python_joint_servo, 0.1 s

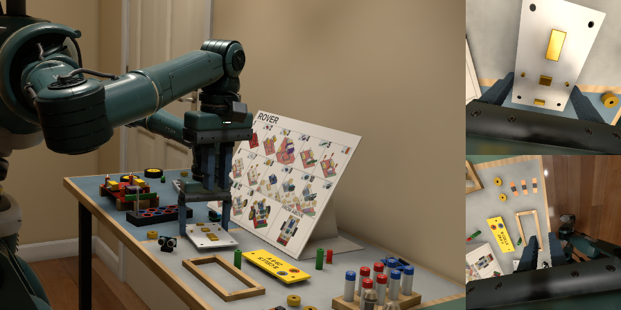R joints 116 102 -103 128 -86 103 -68, 280 -420 221, 0 0 -100, -100 -10 0, 19. L joints 67 -4 -90 71 -112 84 158, 424 -98 16, 0 0 -100, -99 15 0, 93. Torso joints 407. Base. Camera -180 -1287 471, 48 85 -20, 87 -48 5
right.servo_j([2.032, 1.782, -1.797, 2.237, -1.501, 1.804, -1.193])
right.gripper.move(0.019)
left.servo_j([1.175, -0.074, -1.577, 1.232, -1.954, 1.464, 2.752])
left.gripper.move(0.093)
torso.move(0.407)
base.move(0.000, 0.000, 0.000)

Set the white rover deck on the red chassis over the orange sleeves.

left.servo_j([1.186, -0.070, -1.568, 1.248, -1.947, 1.477, 2.759])
left.gripper.move(0.083)
